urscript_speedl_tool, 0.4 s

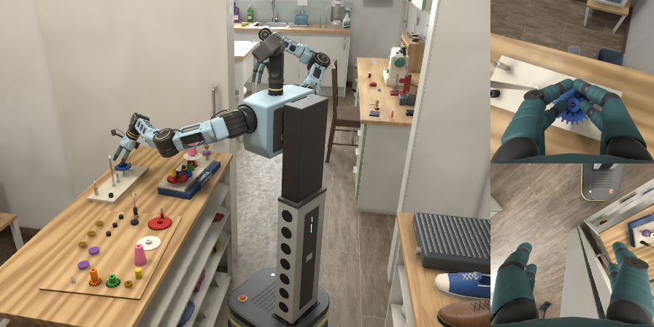R 97 582 2226, 0 100 0, -68 0 -74, 112, tips 19 -66 131, 19 66 131, -19 66 131, -19 -66 131. L -595 871 1860, -53 85 -2, -4 0 100, 0, tips 19 8 130, 19 -6 130, -19 -15 131, -19 19 131. Base. Camera 979, 0 43 90, 100 1 0

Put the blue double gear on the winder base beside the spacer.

speedl(in_tool([0.000, 0.000, 0.000, 0.00, 0.00, 0.00]), a=5) # right
rq_move(0) # right
set_thumb([0.000, 0.000, 0.000]) # right
set_index([0.000, 0.000, 0.000]) # right
set_middle([0.000, 0.000, 0.000]) # right
set_ring([0.000, 0.000, 0.000]) # right
speedl(in_tool([-0.040, -0.001, 0.063, 0.00, 0.00, 0.00]), a=5) # left
rq_move(255) # left
set_thumb([0.000, 0.000, 0.000]) # left
set_index([0.000, 0.000, 0.000]) # left
set_middle([0.000, 0.000, 0.000]) # left
set_ring([0.000, 0.000, 0.000]) # left
set_base([0.000, 0.000, 0.000])
